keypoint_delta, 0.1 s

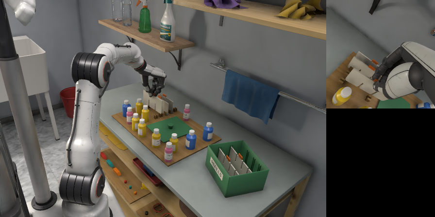R -31 638 1283, 6 100 5, 76 -8 65, 0, tips 21 57 176, 34 76 178, 8 77 178, -14 57 84, -30 58 76. Base. Camera 787, 2 50 87, 100 -4 0

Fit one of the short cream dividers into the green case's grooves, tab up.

R530471463501500500498500503t502518493i498491497m499491496r500501497l500501497 B500500500
